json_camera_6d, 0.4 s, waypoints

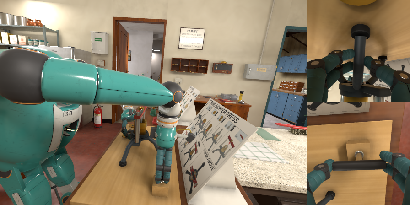R 28 205 460, -6 97 24, -10 23 -97, 75, tips 0 -48 146, 12 42 147, -12 47 147. L -101 168 733, 27 82 -51, 90 -2 44, 12, tips 0 15 144, 12 -14 146, -12 -14 145. Base. Camera 395, 7 -97 -22
{"right": {"position": [0.028, 0.205, 0.460], "rotation": [0.993, 0.085, -0.078, -0.096, 0.229, -0.969], "gripper": 0.075, "thumb": [0.000, -0.048, 0.146], "index": [0.012, 0.042, 0.147], "middle": [-0.012, 0.047, 0.147]}, "left": {"position": [-0.101, 0.168, 0.733], "rotation": [-0.346, 0.573, 0.742, 0.900, -0.021, 0.436], "gripper": 0.012, "thumb": [0.000, 0.015, 0.144], "index": [0.012, -0.014, 0.146], "middle": [-0.012, -0.014, 0.145]}, "base": [0.000, 0.000, 0.000]}

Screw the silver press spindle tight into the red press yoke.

{"right": {"position": [0.031, 0.168, 0.451], "rotation": [0.993, 0.085, -0.078, -0.096, 0.228, -0.969], "gripper": 0.061, "thumb": [0.000, -0.034, 0.145], "index": [0.012, 0.035, 0.146], "middle": [-0.012, 0.034, 0.146]}, "left": {"position": [-0.101, 0.168, 0.732], "rotation": [-0.346, 0.574, 0.742, 0.900, -0.021, 0.435], "gripper": 0.000, "thumb": [0.000, -0.001, 0.137], "index": [0.012, -0.001, 0.141], "middle": [-0.012, -0.004, 0.142]}, "base": [0.000, 0.000, 0.000]}
